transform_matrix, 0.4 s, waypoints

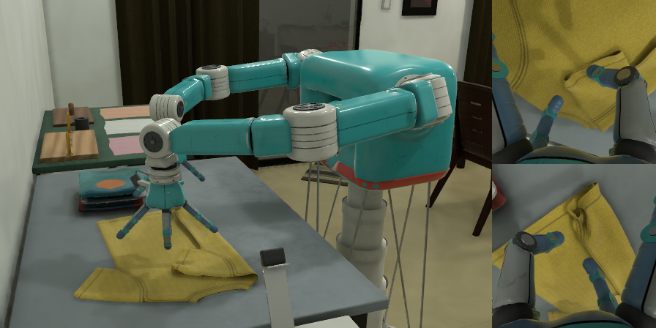R 542 -56 74, 0 1 -100, -33 95 1, 35, tips 0 -24 123, 96 0 109, 0 24 123, -95 0 110. L 596 208 72, -1 1 -100, -19 -98 -1, 42, tips 0 28 123, 96 0 109, 0 -28 123, -97 0 108. Base. Camera 742 1161 539, -30 -90 -31, -95 32 0
right matrix: -0.945 -0.327 0.003 0.542 -0.327 0.945 0.007 -0.056 -0.005 0.005 -1.000 0.074; gripper: 0.035; thumb: 0.000 -0.024 0.123; index: 0.096 0.000 0.109; middle: 0.000 0.024 0.123; ring: -0.095 0.000 0.110
left matrix: 0.982 -0.191 -0.005 0.596 -0.190 -0.982 0.010 0.208 -0.007 -0.009 -1.000 0.072; gripper: 0.042; thumb: 0.000 0.028 0.123; index: 0.096 0.000 0.109; middle: 0.000 -0.028 0.123; ring: -0.097 0.000 0.108
base: 0.000 0.000 0.000

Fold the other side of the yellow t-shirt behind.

right matrix: -0.930 -0.368 0.002 0.547 -0.368 0.930 0.007 -0.058 -0.004 0.006 -1.000 0.083; thumb: 0.000 -0.025 0.123; ring: -0.097 0.000 0.108
left matrix: 0.990 -0.139 -0.007 0.601 -0.139 -0.990 0.009 0.208 -0.008 -0.008 -1.000 0.080; index: 0.095 0.000 0.109; ring: -0.096 0.000 0.108
